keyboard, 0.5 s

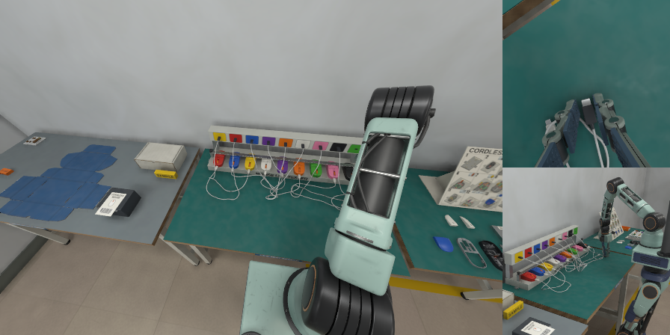R 509 744 359, 17 98 -9, -44 -1 -90, 23. Base. Camera 770, 0 76 65, 100 0 0

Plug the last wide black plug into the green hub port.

> a16 f9 w7
